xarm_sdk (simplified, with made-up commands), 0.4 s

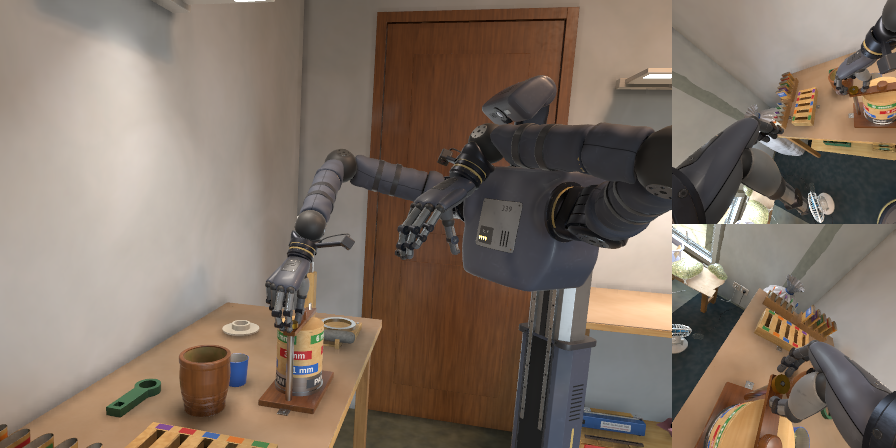R 574 -86 190, 0 0 -100, 74 67 0, 38, tips 15 20 124, 23 73 126, 6 73 125, -10 41 66, -22 40 59. L 401 144 382, 0 0 -100, -100 0 0, 96, tips 15 12 123, 21 -106 124, 4 -106 125, -13 -107 122, -28 -104 102. Base. Camera 914 846 528, -42 -90 -12, -91 42 4
right.set_servo_cartesian([574.5, -86.2, 189.6, -179.8, 0.0, 131.9])
right.set_gripper_position(334)
right.move_thumb(14.8, 20.3, 124.4)
right.move_index(23.4, 72.7, 125.7)
right.move_middle(6.1, 73.4, 125.5)
right.move_ring(-9.7, 40.6, 66.2)
right.move_little(-21.7, 39.6, 58.8)
left.set_servo_cartesian([400.8, 144.3, 382.3, -180.0, -0.1, -89.9])
left.set_gripper_position(850)
left.move_thumb(15.1, 12.0, 123.1)
left.move_index(21.1, -105.7, 124.2)
left.move_middle(4.0, -106.2, 125.3)
left.move_ring(-12.5, -106.9, 121.6)
left.move_little(-28.1, -104.4, 102.2)
base.move(0.0, 0.0, 0.0)

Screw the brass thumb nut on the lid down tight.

right.set_servo_cartesian([576.0, -87.0, 189.8, -179.8, -0.1, 157.9])
right.move_thumb(14.9, 20.4, 124.4)
right.move_index(23.4, 72.7, 125.8)
right.move_middle(6.0, 73.5, 125.5)
right.move_ring(-9.8, 39.7, 65.9)
right.move_little(-20.7, 38.6, 59.8)
left.set_servo_cartesian([400.8, 143.7, 382.3, -179.9, 0.0, -89.9])
base.move(0.1, 0.0, 0.0)
